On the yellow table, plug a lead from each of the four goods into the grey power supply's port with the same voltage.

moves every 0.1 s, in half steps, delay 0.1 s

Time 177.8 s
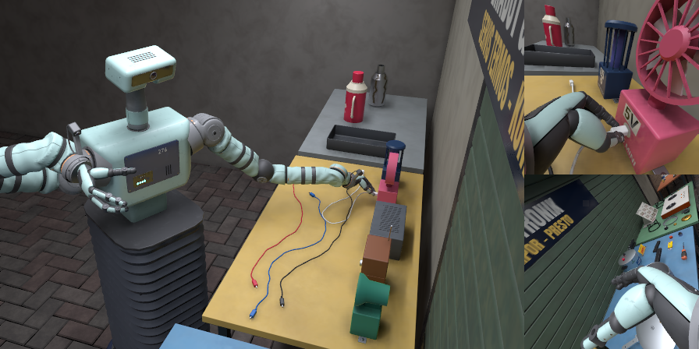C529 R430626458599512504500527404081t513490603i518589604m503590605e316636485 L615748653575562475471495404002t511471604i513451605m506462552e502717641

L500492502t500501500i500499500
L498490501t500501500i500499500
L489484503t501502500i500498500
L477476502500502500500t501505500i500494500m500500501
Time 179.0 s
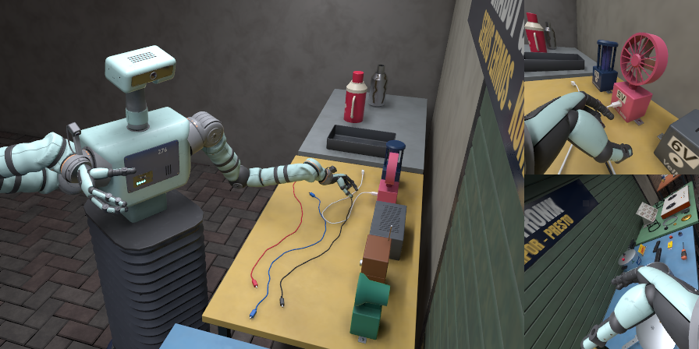C529 R430626458599512504500528404081t513490603i518589604m503590605e316636485 L588736632567562459450497414031t512490604i513431605m506463561e477728649

L429494406500528500500
L430496404500528500500e460512494
L435496401499528498500e467510494
L437498399498528500500e472510487
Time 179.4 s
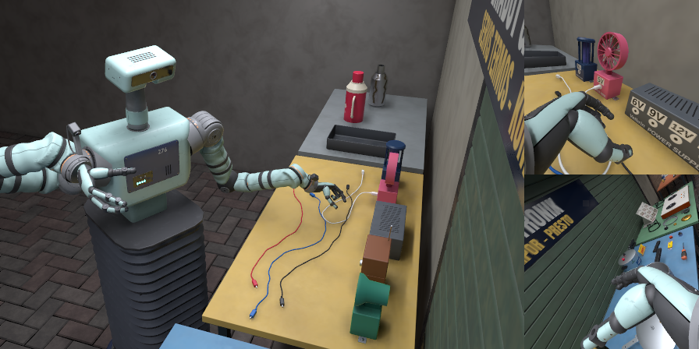C529 R430626458599512504500528404081t513490603i518589604m503590605e316636485 L572736611558561446433497426031t512490604i513431605m506464562e467732647

L437498399500528500500e480510482
L437498397500528500500e482510481
L439500400498526500500e487510478
L437500399498528500500e488508476
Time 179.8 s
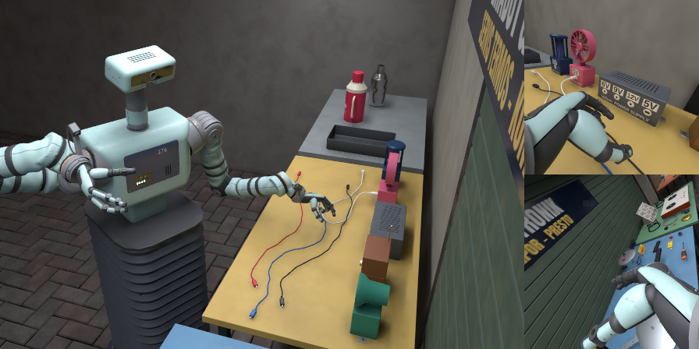C529 R430627458599512504500528404081t513490603i518589604m503590605e316636485 L558735588546561436420498440031t512490604i513431605m506464562e462735643

L437502399500528500500e490508475
L437504399500528500500e492508473
L436506401500528500500e501506480
L434508403498528500500e515502489
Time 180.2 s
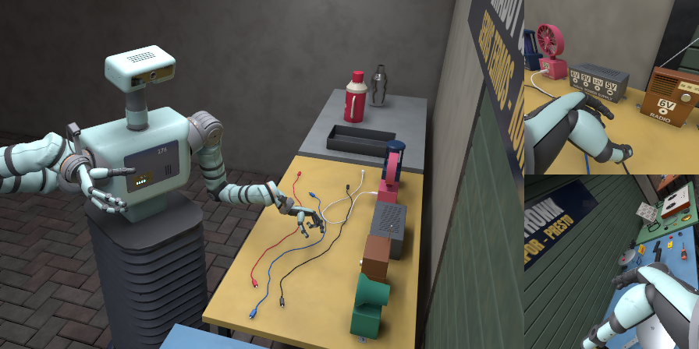C529 R430626458599512504500528404081t513490603i518589604m503590605e316636485 L544736565533561428409499458031t512490604i513431605m506464562e459737637

L434512403498526500500e516502486
L434516405500526500500e509504471
L436518405500528500500e514502470
L439520406500528500500e531500475
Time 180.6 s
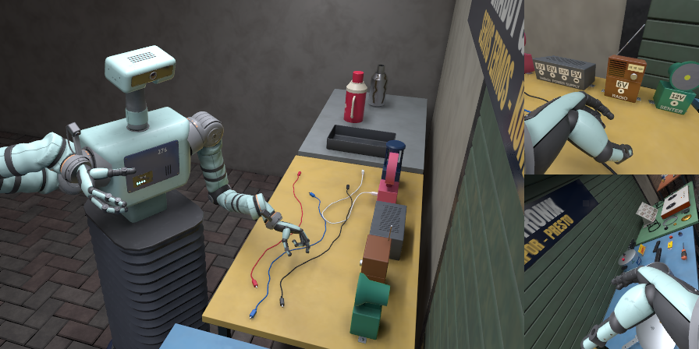C529 R430626458599512504500528404081t513490603i518589604m503590605e316636485 L529740543519561423403499476031t512490604i513431605m506464562e461738632

L450528419500524500500e533498477
L464532437500518500500e524500479
L481526460500512500500e516500486
L495520480500508500500e510498492
